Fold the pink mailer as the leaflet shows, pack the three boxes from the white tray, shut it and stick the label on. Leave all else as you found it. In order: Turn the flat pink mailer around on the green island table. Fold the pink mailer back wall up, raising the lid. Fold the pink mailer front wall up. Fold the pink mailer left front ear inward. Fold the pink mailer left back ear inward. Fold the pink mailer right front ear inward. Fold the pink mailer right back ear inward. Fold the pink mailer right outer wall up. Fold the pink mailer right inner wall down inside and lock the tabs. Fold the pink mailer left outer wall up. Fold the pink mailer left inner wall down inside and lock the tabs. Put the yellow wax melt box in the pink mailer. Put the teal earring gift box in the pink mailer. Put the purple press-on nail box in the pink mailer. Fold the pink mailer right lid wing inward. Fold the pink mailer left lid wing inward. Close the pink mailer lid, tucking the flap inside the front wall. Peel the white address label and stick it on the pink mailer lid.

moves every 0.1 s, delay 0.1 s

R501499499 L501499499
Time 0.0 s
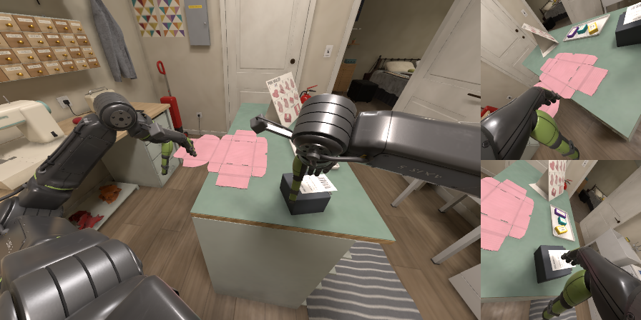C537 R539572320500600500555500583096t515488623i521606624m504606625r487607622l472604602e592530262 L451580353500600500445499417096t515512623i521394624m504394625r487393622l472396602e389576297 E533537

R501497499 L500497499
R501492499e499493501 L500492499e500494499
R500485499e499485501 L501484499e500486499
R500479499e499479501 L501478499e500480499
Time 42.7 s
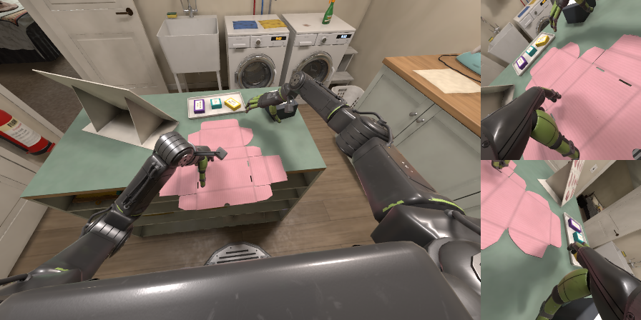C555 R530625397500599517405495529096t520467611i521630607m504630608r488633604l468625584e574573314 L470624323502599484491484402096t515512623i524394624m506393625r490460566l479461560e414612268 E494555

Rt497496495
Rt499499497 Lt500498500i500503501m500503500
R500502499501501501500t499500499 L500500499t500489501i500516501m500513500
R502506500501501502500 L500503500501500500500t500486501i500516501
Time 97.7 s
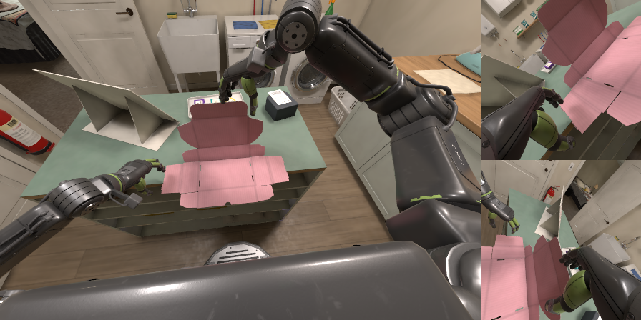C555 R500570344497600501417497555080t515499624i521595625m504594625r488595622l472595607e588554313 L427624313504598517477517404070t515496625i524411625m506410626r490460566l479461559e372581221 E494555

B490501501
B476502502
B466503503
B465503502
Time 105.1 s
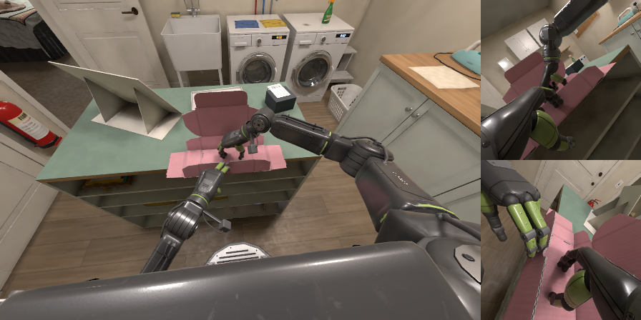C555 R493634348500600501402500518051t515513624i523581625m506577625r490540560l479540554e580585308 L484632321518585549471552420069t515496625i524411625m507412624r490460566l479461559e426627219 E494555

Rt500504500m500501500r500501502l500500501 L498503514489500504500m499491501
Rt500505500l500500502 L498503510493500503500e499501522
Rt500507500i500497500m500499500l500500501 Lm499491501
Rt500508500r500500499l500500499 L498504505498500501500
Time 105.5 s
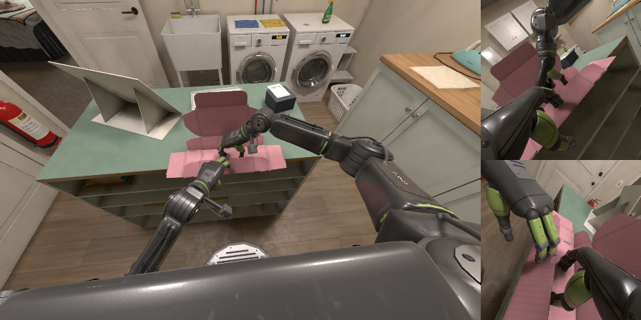C555 R493634348500600501402500518051t515513624i523581625m506577625r490541562l479540556e580585308 L484632323514591540468542415069t515496625i524411625m507412625r490460566l479461559e426628228 E494555

Lm499490501
Rr500500498
hold
L499505507498499501500m499489501
Rt500506499i500498500 L499505509496499501500
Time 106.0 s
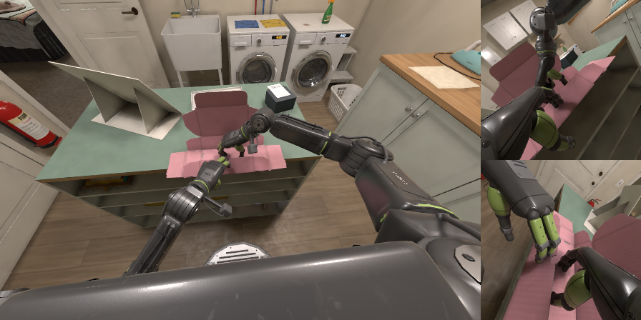C555 R493634348501600501402501518051t515513624i523581625m506577625r490541560l478540554e580585309 L484632324514591539468541415069t515496625i524411625m507412624r490460566l479461559e426628229 E494555

Rm500501500r499500500 L499506510494499502500m498488502
Rt500505500r499500501 L498507512493499502500
Rl500500501 L498509511493499502500m498485502
Rt501507500i501497500m500499500 L498510510494499502500
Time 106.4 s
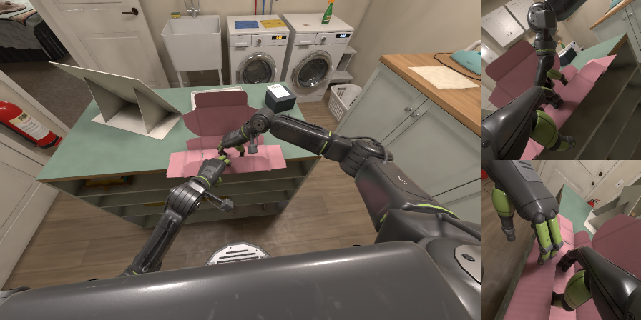C555 R493634349501600501402500518051t514514624i522582625m506577625r490541560l478540554e580585309 L484632326512593534468536412068t515496625i524411625m506416624r490460566l479461559e428628235 E494555

Rm500499500l501500500 Lm499482502
Rr500500499 Lm499481502
Ri501497501 Lm499479502
Lm499478502
Rt501506500 L497510506m499477502
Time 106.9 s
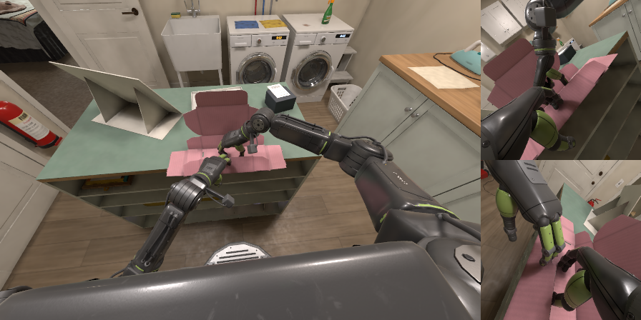C555 R493634349500600501402500518050t514514624i523581625m506577625r490541560l479540554e580585309 L484632326511594533468535412067t515496625i524411625m506416624r490460566l479461559e428628236 E494555

Rt501505500i501498500m500501500 L497508503499500500500m499476502
Rt501503500r500500501 L497504497502499499500m499475502
Ri501499500l500500501 L496497487504498498500m499476501
Rt500502500m500501500r500500502l500500502 L495490479505497498500m499480499
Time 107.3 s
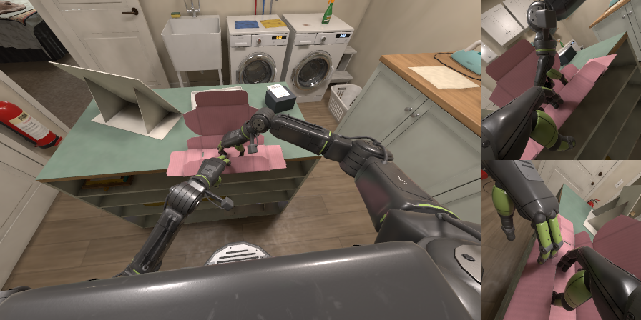C555 R493634348500600501402500518050t515514624i523581625m506577625r490541560l479540555e580585309 L484631323512592536469538413073t515496625i524411625m506404627r490460566l479461559e427628229 E494555

Rr500500502 L493484478501495499500m499493498
L490481483496493500500m499501499
Rt500503500 L487481498491493500500m499506500
Rt500504500 L483482512488495499500m501513500e503501541
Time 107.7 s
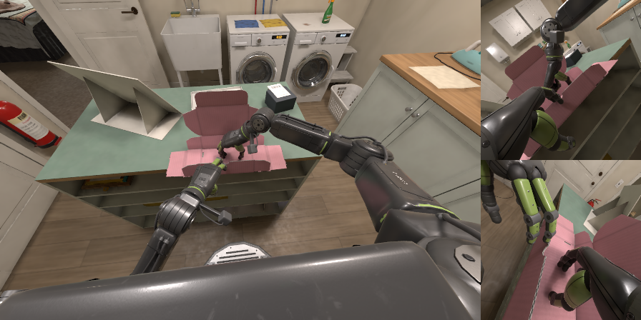C555 R493634348500600501402500518050t515514624i523581625m506578625r490541562l478540556e580585308 L480624314511592536476538411079t515496625i524411625m505393625r490460566l479461559e430628226 E494555

L472483517489498494500m501515500e478495541
Rt500504500i500498500m500499500r500500499 L461483515492501490500m501512500e463489526
Rl501500499 L457482509494502487500
L460483504496503486500
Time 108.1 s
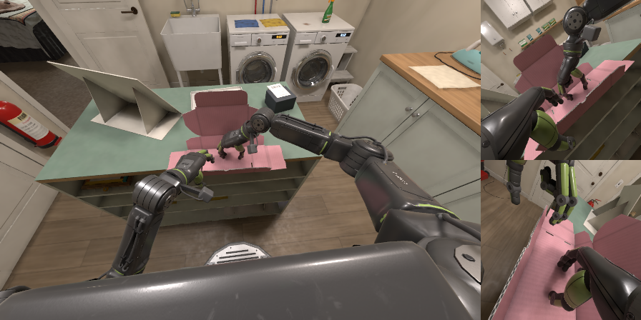C555 R493634348500600500402500518050t516514624i523581625m506578624r490541562l478540556e580585308 L467616319520595523481527406071t515496625i524411625m506409626r490460566l479461559e418625237 E494555

L471488504497503488500
L482494506498502492500
Rm500501501 L492497505
L498499502500500499500
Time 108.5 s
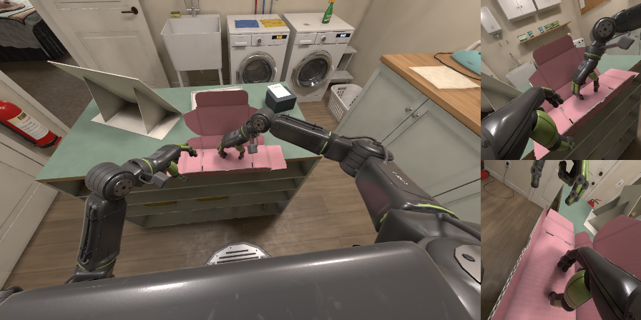C555 R493634348501600500402501518050t515513624i523580624m506577624r490541561l479540556e580585308 L456611321535592519481526405071t515496625i524411625m506410626r490460566l479461559e411622237 E494555

L501500501
hold
Rt500504501i501499501r500500501l500500501
hold
L501500500
Rt500503500 L502501500
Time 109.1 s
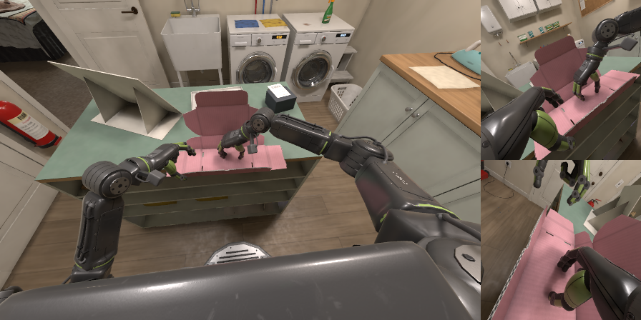C555 R493634348501600501402500518050t515514624i523580625m506577625r490541562l479540556e580585308 L457611322535592519482527405071t515496625i524411625m506410626r490460566l479461559e411622236 E494555

Rr500500501
Rt500502500i501500500m500502500l500500501
hold
Rr500499501
L499504501
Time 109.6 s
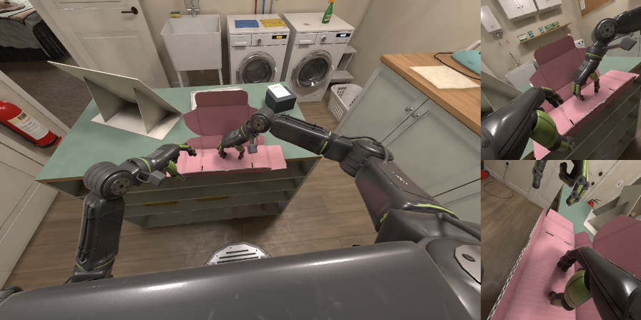C555 R493634348501600501402501518050t516514624i524580625m506578625r490541563l478540557e580585308 L457612321535592519482527405071t515496625i524411625m506410626r490460566l479461559e411622236 E494555

R503515497m500501500 L498511503499499498500
Rt499503500 L496522506499498496500
R503516497 L494534509499497495500
Rt500504500i500499500m500499500r500501499l501500499 L492538513499497494500
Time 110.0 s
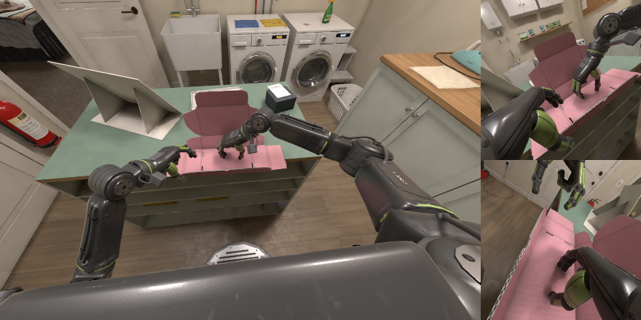C555 R493634348501600501402501518051t516513624i524580625m506578625r490540564l478540557e580585308 L456621324539590518485526405071t515496625i524411625m506410626r490460566l479461559e413623230 E494555

Rt500505500r500501498 L491534515500497494500
Rt500506500l501500498 L491524518500497496500
Rr500500498 L491511522
L494500525
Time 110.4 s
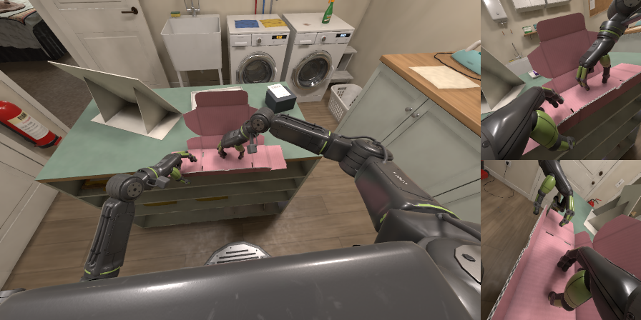C555 R493634348501600501402501518051t515513624i523580625m506578625r490541562l479540556e580585308 L453631330544588519490526404071t515496625i524411625m506410626r490460566l479461559e414624230 E494555

Rl500500499 L498495525500500500500
L505493524e508501526
L511492523
R504516497 L517491520t500492500
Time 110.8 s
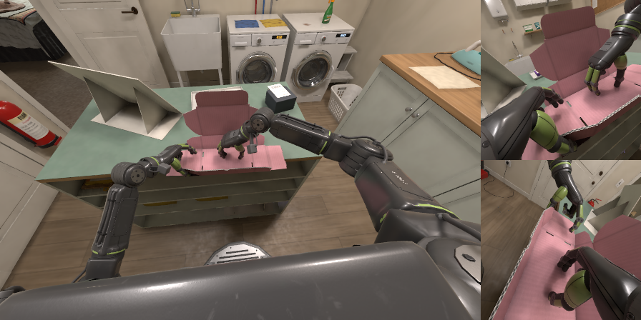C555 R493634348501600501402501518050t515513624i523580625m506577625r490541561l479540555e580585308 L454629341544588519490526404074t514500624i524411625m506410626r490460566l479461559e417624241 E494555

Rt500505500 L521493515t501494500
L524494510t501494500
Rl500500501 L524496504
L521498500t502496500
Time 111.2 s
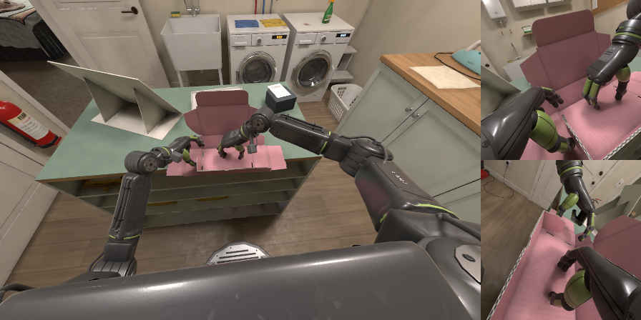C555 R493634348501600501402501518051t516513624i523580625m506577625r490541561l479540555e580585308 L463627346544588519490526404069t514495624i524411625m506410626r490460566l479461559e423625247 E494555

L515500499
Rr500500501 L509500499
Lt502501500
hold
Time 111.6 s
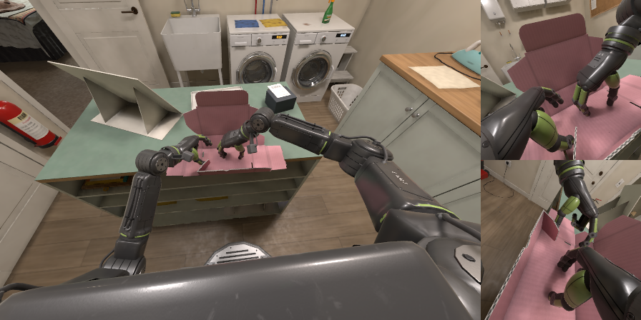C555 R493634348501600501402501518051t516513624i523580625m506578625r490541562l478540556e580585308 L467627345544588519490526404067t515492624i524411625m506410626r490460566l479461559e425625248 E494555

Lt502502501
Lt502503501
hold
L500500500t501503500
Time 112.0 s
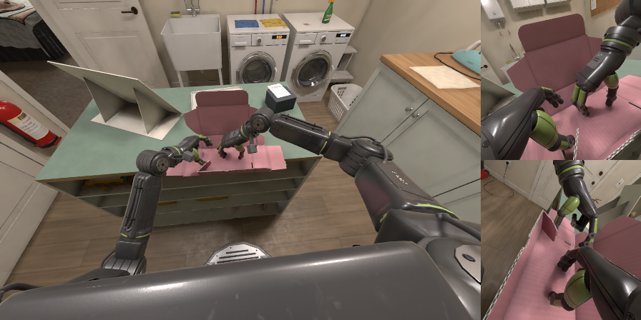C555 R493634348501600501402501518051t516513624i523580625m506578625r490541562l478540556e580585308 L467627345544588520490526404069t516494625i524411625m506410626r490460566l479461559e425625248 E494555

Lt500503500
Lt500503499
hold
L497500501t500503499
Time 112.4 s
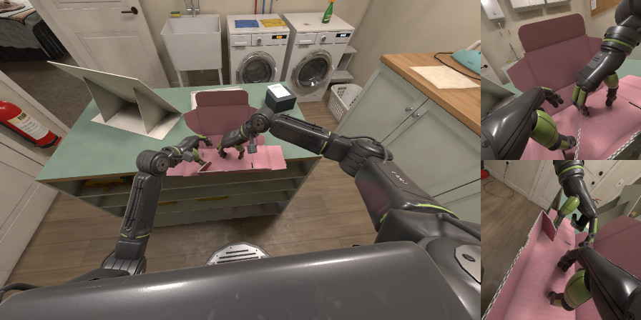C555 R493634348501600501402501518051t516513624i523580625m506578625r490541562l478540556e580585308 L467627345544588520490526404070t516495625i524411625m506410626r490460566l479461559e425625248 E494555

L490499501
L480498500
L468496496499501499500t500501500
L460495494498502499500t499500500
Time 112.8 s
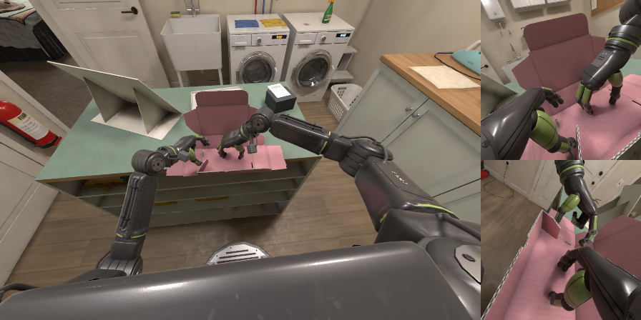C555 R493634348501600501402501518050t516514624i523580625m506578625r490541562l478540556e580585308 L461626345544588519490526404072t516497624i524411625m506410626r490460566l479461559e419624246 E494555

L458496494496503500500t499499501
L461498497493505500500
L466501502490507500500t500498500
L471504507487508500500e482483524
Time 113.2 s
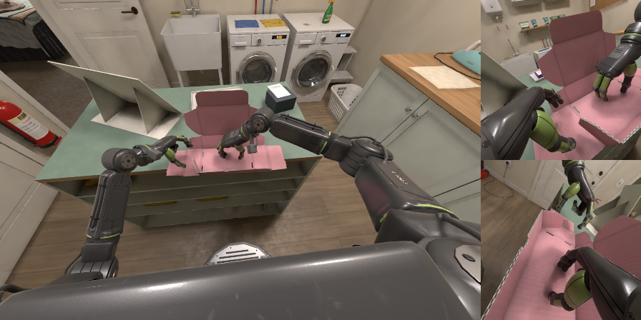C555 R493634348501600501402501518050t516513624i523580625m506578625r490541562l478540556e580585308 L442625343546589507483516403071t515496625i524411625m506410626r490460566l479461559e407618248 E494555

L474505513486508501500
L479505520487507501500
L486506531488505501500
L497507537489502502500
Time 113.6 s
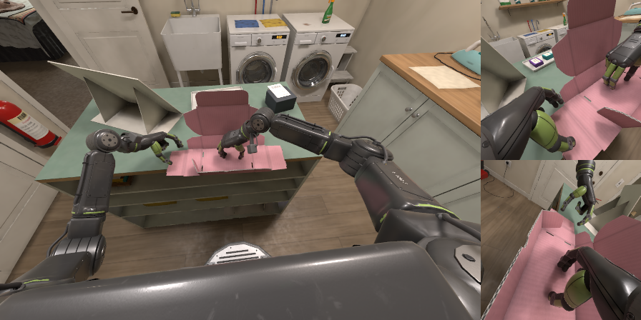C555 R493634348501600501402501518050t516513624i523580624m506577624r490541562l478540556e580585308 L433628351544588484472497404070t515495624i524411625m506410626r490460566l479461559e404609264 E494555

L509507536491500503500
L518507525494500503500
L524507507497500502500
L523506491
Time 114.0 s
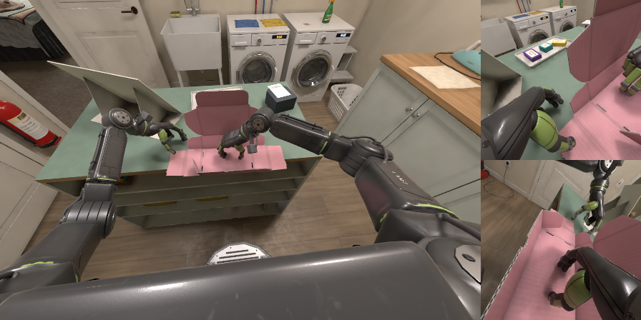C555 R493634348501600500402501518050t516513624i523580624m506577624r490541562l478540556e580585308 L439631360541587475472486405070t515495624i524411625m506410626r490460566l479461559e409604277 E494555

L517503480
L510498475
L508493474
L511490476
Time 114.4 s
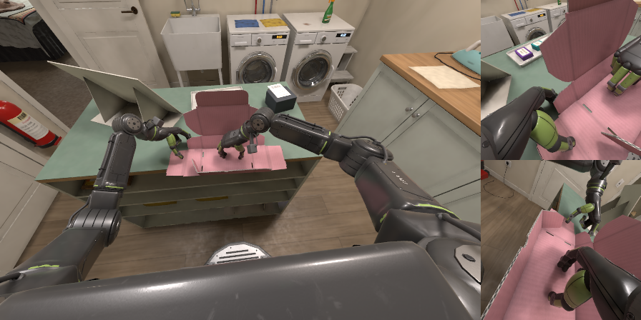C555 R493634348501600501402501518050t516513624i523580624m506577624r490541562l478540556e580585308 L445630351541588476472487405071t515495624i524410625m506410626r490460566l479461559e408609269 E494555

L515489479i500501501
L518491483501498500500i500502501
L520497489504495501500
L520503493506492502500i501503500
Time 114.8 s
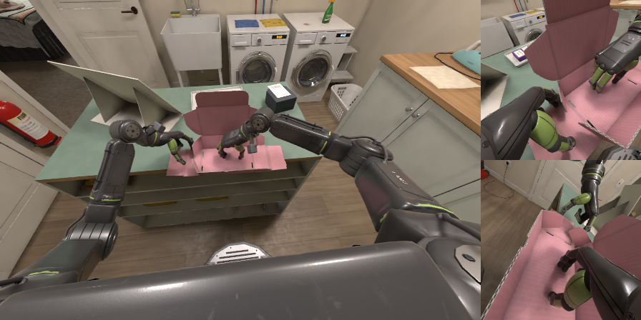C555 R493634348501600500402501518050t516513624i523580624m506577624r490541562l478540556e580585308 L451627344541588478475488404071t515495624i523409625m506410626r490460566l479461559e409613263 E494555

L520508495507490502500i501502500
L520509497508489502500
L522508499506489502500
L524504500503489501500
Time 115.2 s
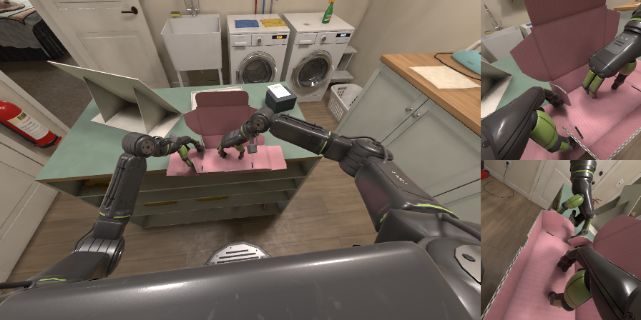C555 R493634348501600501402501518050t516513624i523580624m506577624r490541562l478540556e580585308 L460631343541591496493499400069t515495624i524412625m506410626r490460566l479461559e415619256 E494555

L525501501501491500500
L523501501500492500500i501499500
L517501501500494500500i501498500
L510500501500497500500t502501500
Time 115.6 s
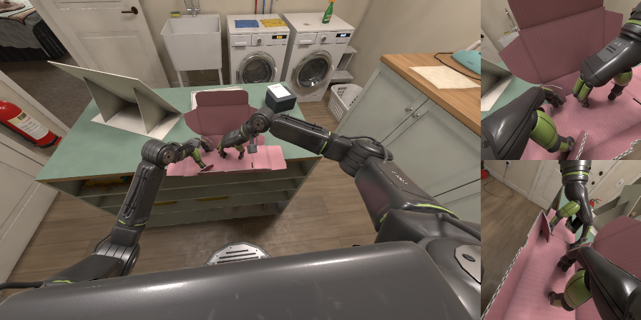C555 R493634348501600501402501518050t516513624i523580625m506577624r490541562l478540556e580585308 L469631343541591502504500400069t514495624i524412626m506410626r490460566l479461559e422622255 E494555

L504500501500499500500i500498500
Lt502502501
hold
Li500498500
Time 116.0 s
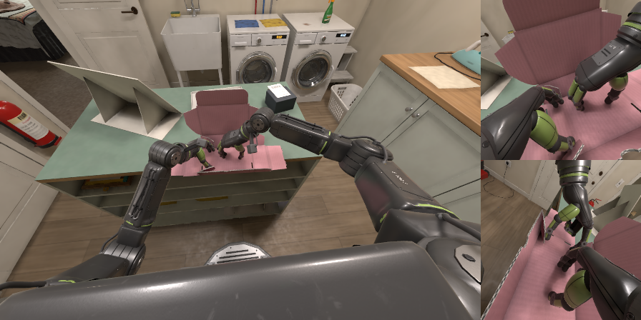C555 R493634348501600501402501518050t516513624i523580625m506578624r490541562l478540556e580585308 L470631343541591503506500400070t515496625i524411626m506410626r490460566l479461559e423622256 E494555

hold
hold
Li499499500
hold
Lt500501499
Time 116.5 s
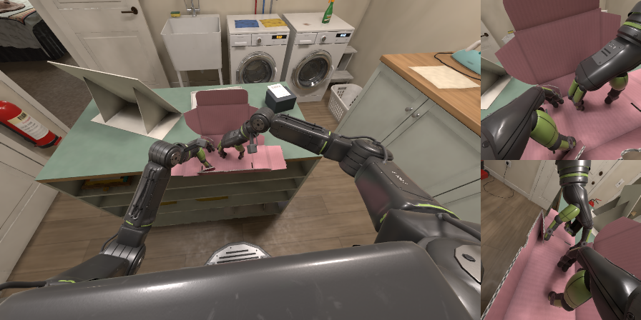C555 R493634348501600501402501518050t516513624i523580625m506578624r490541562l478540556e580585308 L470631343541591503506500400071t516496625i524410626m506410626r490460566l479461559e423622256 E494555

hold
hold
hold
L494500500500502500500t499506500i500494500m500495500
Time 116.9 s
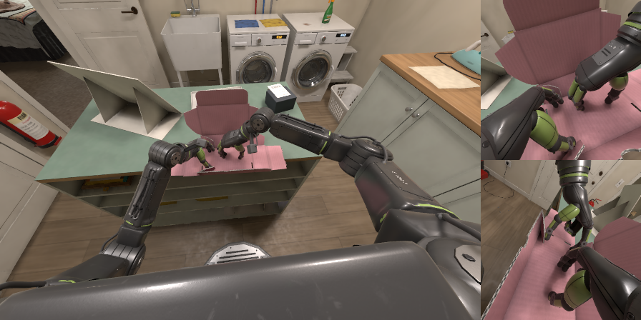C555 R493634348501600501402501518050t516514624i523580625m506578624r490541562l478540556e580585308 L470631343541591503506500400071t516496624i523410626m506410626r490460566l479461559e423622256 E494555

L488499499500505500500t499509499i500491499m500494499
L482495497500509502500t499510500i500490499
L480489494501511503500t499508500m500497500
L484478488503510506500t500505499i500496499
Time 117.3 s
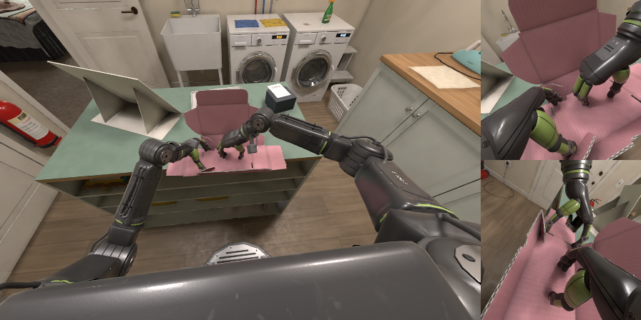C555 R493634348501600501402501518050t516513624i523580625m506577624r490541562l478540556e580585308 L462628341537593499492502400089t514506624i523400625m506404625r490460566l479461559e416620256 E494555

L493468482505509510500
L500463480505507512500t501496501i500503501m500503500
L506466481502505513500t500487503i500508502m500506500r500500498l500500498
L512476485497503511500t500496501i500504501m500500499r500500501l501500500
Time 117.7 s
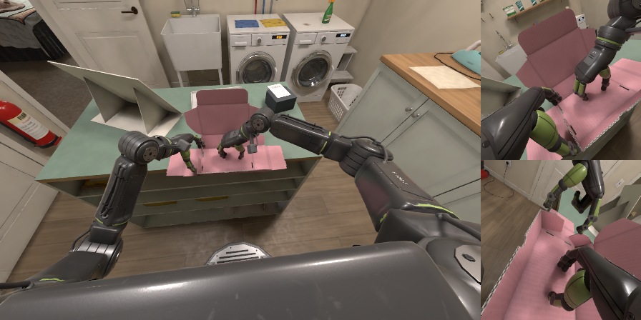C555 R493634348501600501402501518050t516513624i523580624m506577624r490541562l478540556e580585308 L462614332520598501482505402080t515500626i523405626m506407625r490460565l478461558e410615260 E494555

L516487490492501510500m500498500r500500501l500500501
L519497494488499508500
L521502496486497507500e519489531
L521504496486497507500e515486530
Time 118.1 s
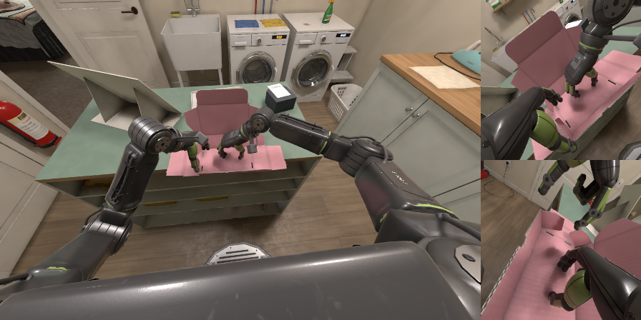C555 R493634348501600501402501518050t516513624i523580625m506577624r490541562l478540556e580585308 L469612329510599486485488402084t515502625i523404626m506404625r490460566l478461560e417611273 E494555

L519504497487498507500e511484527
L514503498490498505500e508486520
L509502498493498503500e505490512
hold
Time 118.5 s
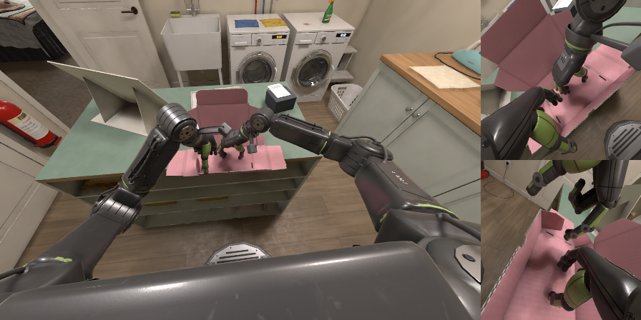C555 R493635348501600501402501518050t516513624i523580625m506577624r490541562l478540556e580585308 L475614327502596471490471405084t515503625i523404626m506404625r490460566l478461560e420605282 E494555

L501500500499500500500
hold
hold
L498504500
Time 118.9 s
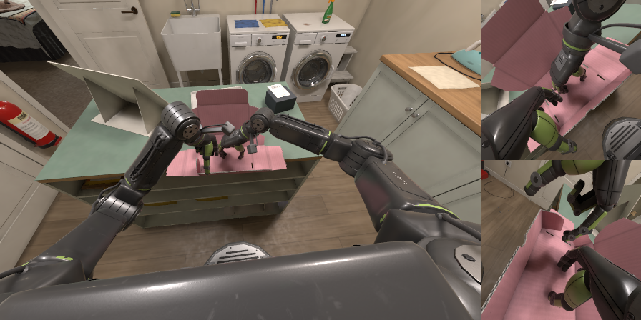C555 R493635348501600501402501518050t516514624i523580625m506578624r490541562l478540556e580585308 L475614327502596471489471405084t515503625i523404626m506404625r490460566l478461560e421605282 E494555

L497509501e490499497
L495516501e483497495
L494521502e481497493
L494524503e482497492
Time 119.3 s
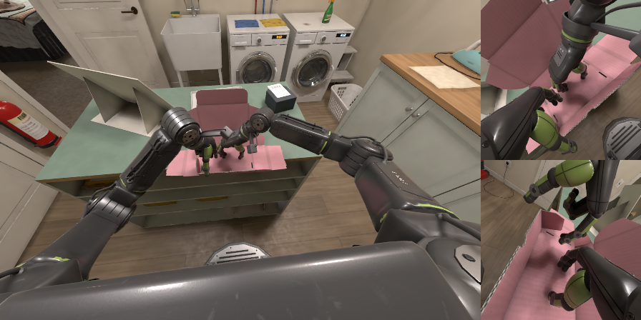C555 R493634348501600501402501518050t516513624i523580625m506577624r490541562l478540556e580585308 L473621327502596471490471405084t515503625i523404626m506404625r490460566l478461560e415604280 E494555

L494523504e487500492
L494518507
L496512510
L498508511
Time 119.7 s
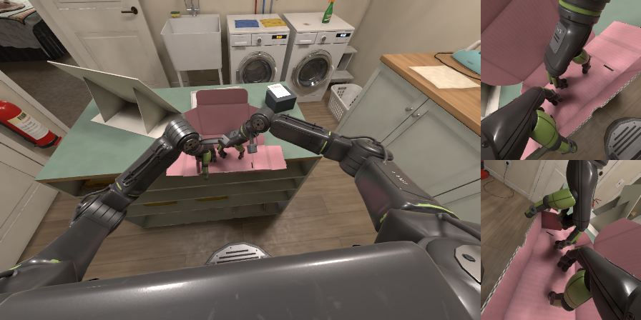C555 R493634348501600501402501518050t516513624i523580625m506577624r490541562l478540556e580585308 L471629331502595470489471405085t515504624i523404626m506404625r490460566l478461560e411604278 E494555

L499506510
L499507507
L499510504t500495501
L500510502t500493501
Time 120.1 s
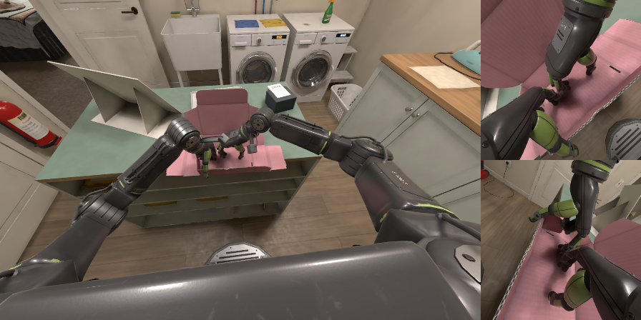C555 R493634348501600501402501518050t516514624i523580625m506578625r490541562l478540556e580585308 L471631334502596471489472405086t515506624i523404626m506406625r490460566l478461560e412604279 E494555

L499510499t500494501m500497501
Lt500494501m500495501
Rt500504500 L499509499i501498500m500494501
Li501497499m500493500
